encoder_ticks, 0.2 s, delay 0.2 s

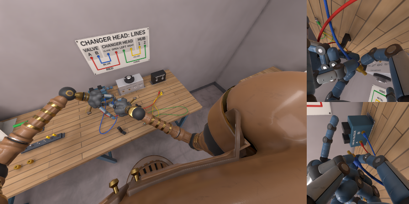R joints 82 19 -119 125 -2 -47 -113, 642 52 156, 80 49 -35, -59 51 -63, 0, tips 0 27 138, 16 0 182, 0 -22 94, -13 0 180. L joints 52 63 -92 101 96 -61 -66, 662 47 152, -1 -71 -71, 29 67 -68, 25, tips 0 22 162, 133 0 168, 0 -22 162, -133 0 168. Torso joints 393. Base. Camera 102 -31 808, 52 -26 -81, -44 -90 0
2980,2265,690,3474,2031,1509,758,0,0,27,138,16,0,182,0,-22,94,-13,0,180,2641,2764,1007,3195,3140,1351,1293,25,0,22,162,133,0,168,0,-22,162,-133,0,168,393,0,0,2048

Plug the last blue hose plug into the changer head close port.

2980,2265,690,3474,2031,1509,758,0,0,35,122,6,-1,177,0,-22,103,-4,1,176,2646,2767,1010,3199,3142,1347,1293,26,0,23,162,145,0,158,0,-23,162,-146,0,158,393,0,0,2048
